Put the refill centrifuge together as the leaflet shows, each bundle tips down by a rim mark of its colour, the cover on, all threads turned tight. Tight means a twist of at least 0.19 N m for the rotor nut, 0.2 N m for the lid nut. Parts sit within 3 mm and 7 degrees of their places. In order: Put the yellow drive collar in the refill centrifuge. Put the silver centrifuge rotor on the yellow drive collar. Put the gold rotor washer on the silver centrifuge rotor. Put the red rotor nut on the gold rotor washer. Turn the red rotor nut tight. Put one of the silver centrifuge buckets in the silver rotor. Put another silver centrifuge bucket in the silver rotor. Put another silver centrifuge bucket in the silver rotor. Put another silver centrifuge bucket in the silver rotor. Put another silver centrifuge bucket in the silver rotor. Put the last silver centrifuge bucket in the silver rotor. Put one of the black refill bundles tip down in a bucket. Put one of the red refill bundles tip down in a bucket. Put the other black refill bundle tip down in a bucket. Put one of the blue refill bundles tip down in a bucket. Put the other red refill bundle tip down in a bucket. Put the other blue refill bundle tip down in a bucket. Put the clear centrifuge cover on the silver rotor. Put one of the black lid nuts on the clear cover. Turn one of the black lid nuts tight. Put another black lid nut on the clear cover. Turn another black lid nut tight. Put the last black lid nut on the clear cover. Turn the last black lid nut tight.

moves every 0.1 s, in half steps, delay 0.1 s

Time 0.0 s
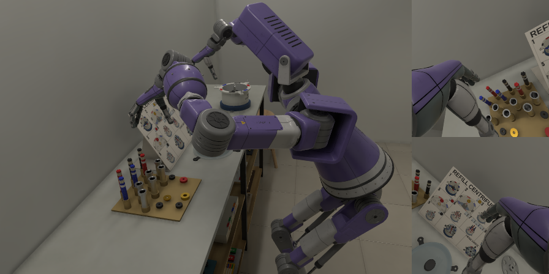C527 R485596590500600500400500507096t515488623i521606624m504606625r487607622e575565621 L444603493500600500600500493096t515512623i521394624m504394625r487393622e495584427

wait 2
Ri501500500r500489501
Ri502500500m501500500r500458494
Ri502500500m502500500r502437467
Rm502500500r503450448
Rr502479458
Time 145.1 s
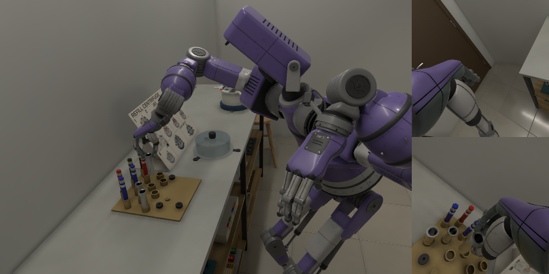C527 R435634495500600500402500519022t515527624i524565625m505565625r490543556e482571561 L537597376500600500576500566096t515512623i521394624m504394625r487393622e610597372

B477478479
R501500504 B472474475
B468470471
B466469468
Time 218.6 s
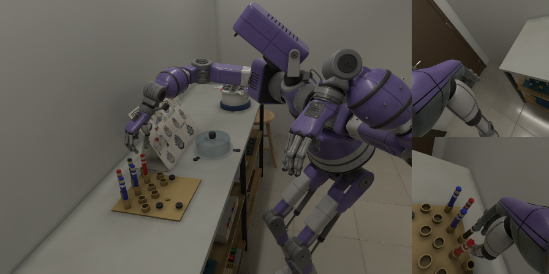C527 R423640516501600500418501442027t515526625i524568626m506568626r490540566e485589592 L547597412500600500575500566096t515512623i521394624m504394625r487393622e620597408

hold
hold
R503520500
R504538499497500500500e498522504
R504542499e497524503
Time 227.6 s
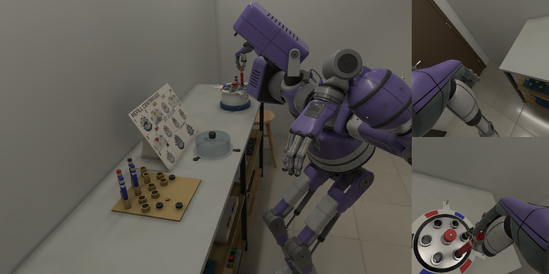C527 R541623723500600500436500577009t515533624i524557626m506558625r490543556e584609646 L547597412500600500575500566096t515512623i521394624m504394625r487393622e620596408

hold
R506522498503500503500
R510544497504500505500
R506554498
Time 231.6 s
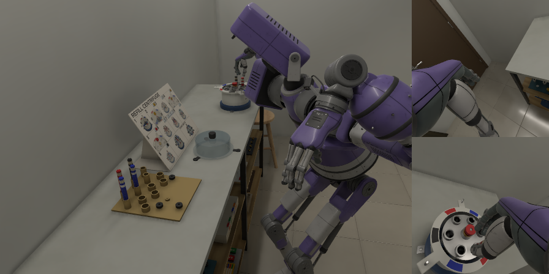C527 R538628708497600502436497577026t515526625i524568625m507567625r490540566e584614630 L543597397500600500575500566096t515512623i521394624m504394625r487393622e617596394

B514523500
B509515500
B504507500
hold
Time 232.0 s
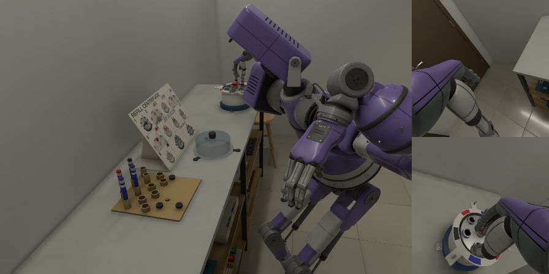C527 R536627695497600502436497577026t515526625i524568625m507567625r490540566e581614618 L541597385500600500575500566096t515512623i521394624m504394625r487393622e614596382

hold
hold
hold
hold
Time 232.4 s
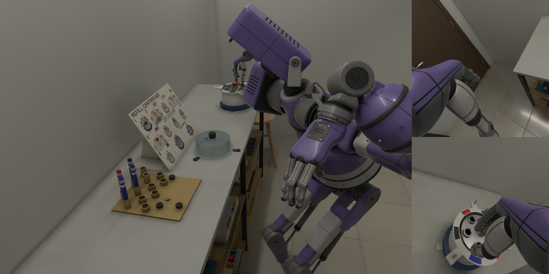C527 R536628696497600502436497577026t515526625i524568625m507567625r490540566e581614618 L541597385500600500575500566096t515512623i521394624m504394625r487393622e614596382

hold
R482498471500496500500
R460496442500492500500
R449494422500490500500
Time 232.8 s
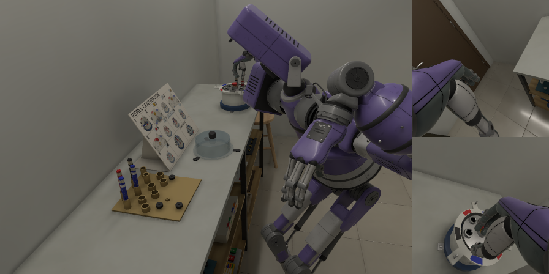C527 R534628694497600502436497576026t515526625i524568625m507567625r490540566e582615617 L541597385500600500575500566096t515512623i521394624m504394625r487393622e614596382

R442494413499490498500
R439494410499490498500
R438494406497488500500
R438494406497488500500
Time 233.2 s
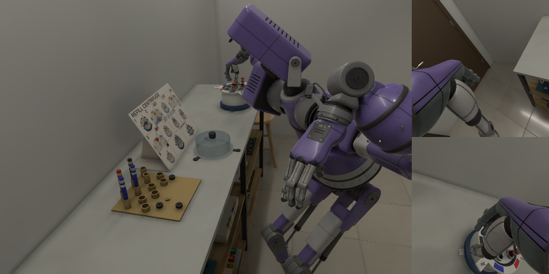C527 R522626676498600503430497572026t515526625i524568625m507567625r490540566e584621615 L541597385500600500575500566096t515512623i521394624m504394625r487393622e614596382

R438494409497488500500
R437494407498488501500
R438494406498488501500
R438494406499488498500
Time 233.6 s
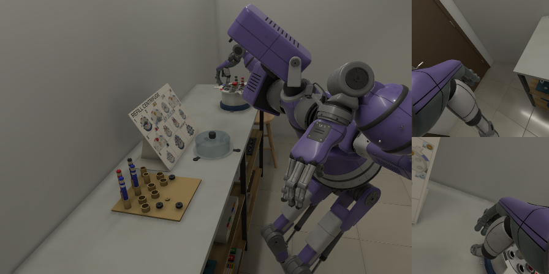C527 R509625655498600502424497565026t515526625i524568625m507567625r490540566e583623615 L541597385500600500575500566096t515512623i521394624m504394625r487393622e614596382

R438492409499488498500
R438492409497488500500
R438494409497488500500
R439494410500488500500
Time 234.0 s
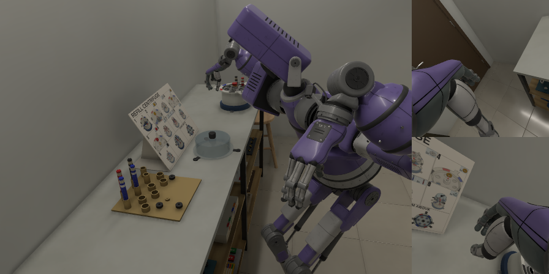C527 R495624635498600501419498559026t515526625i524568625m507567625r490540566e575621618 L541597385500600500575500566096t515512623i521394624m504394625r487393622e614596382

R440494407500488500500
R441494409497488500500
R438494409497488500500
R439494410500488500500e429458511
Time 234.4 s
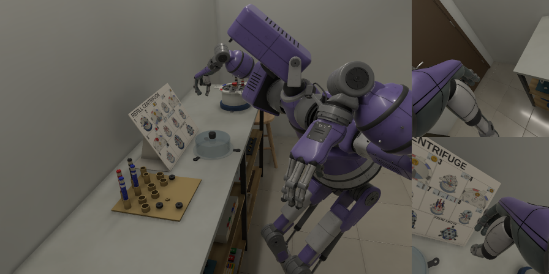C527 R482622614498600501414498551026t515526625i524568625m507567625r490540566e563616622 L541597385500600500575500566096t515512623i521394624m504394625r487393622e614596382

R439494410500488500500
R440494407500488500500
R439494410500488500500
R441494412498488501500
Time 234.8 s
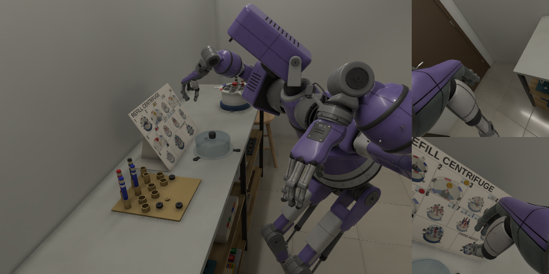C527 R468621594499600501410498543026t515526625i524568625m507567625r490540566e545607623 L541597385500600500575500566096t515512623i521394624m504394625r487393622e614596382

R439494410497488500500
R438492409499490498500
R440492407500490500500
R441494409498488501500
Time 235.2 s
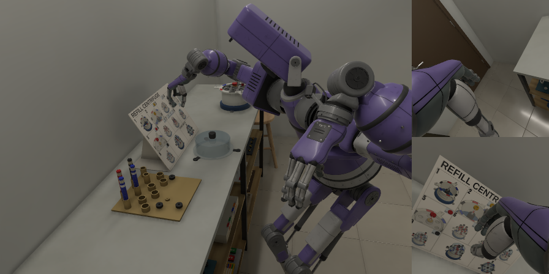C527 R455620574500600501406500535026t515526625i524568625m507567625r490540566e525597619 L541597385500600500575500566096t515512623i521394624m504394625r487393622e614596382

R440494407498488501500e417466449
R438494409498488501500e422474445
R438496409500488500500
R441498412501488502500
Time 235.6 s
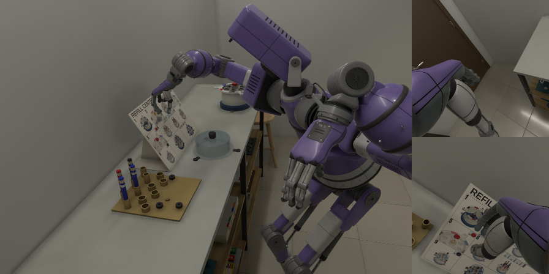C527 R441618554500600500404500527026t515526625i524568625m507567625r490540566e507590608 L541597385500600500575500566096t515512623i521394624m504394625r487393622e614597382

R442508410500488503500
R443524415498490501500
R442538416498490501500e447504432
R444546419498490501500e451512431
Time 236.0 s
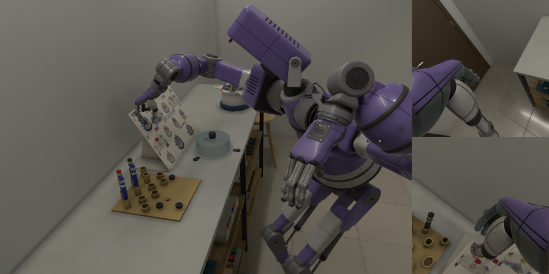C527 R429621534501600501402500519026t515526625i524568625m507567625r490540566e493585593 L541597385500600500575500566096t515512623i521394624m504394625r487393622e614597382

R447550422498490501500e457516432
R450550427500490503500
R456550433500490503500
R466550453
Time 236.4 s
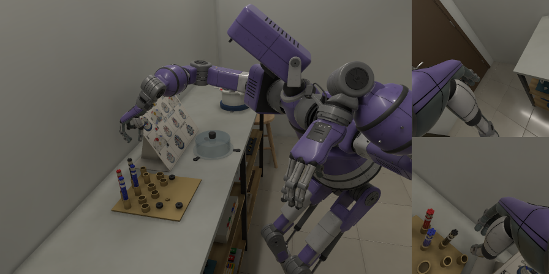C527 R417631516501600500401501511026t515526625i524568625m507567625r490540566e483588577 L541597385500600500575500566096t515512623i521394624m504394625r487393622e614596382

R480544475498498501500
R492524494
hold
hold
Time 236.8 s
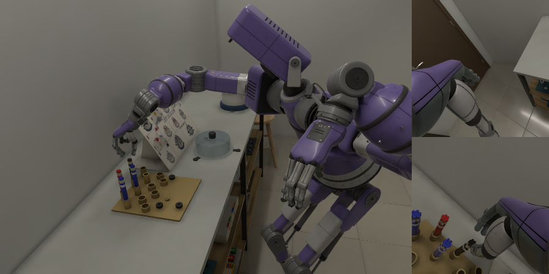C527 R412640509501600500400501508026t515526625i524568625m507567625r490540566e480591570 L541597385500600500575500566096t515512623i521394624m504394625r487393622e614596382

hold
R498518501
R500536500501498502500
R501540502
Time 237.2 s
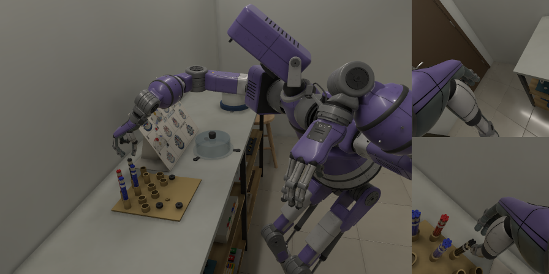C527 R412641509500600500400500508026t515526625i524568625m507567625r490540566e480591570 L541597385500600500575500566096t515512623i521394624m504394625r487393622e614596382

R501534502e499502498
R500522500
hold
hold
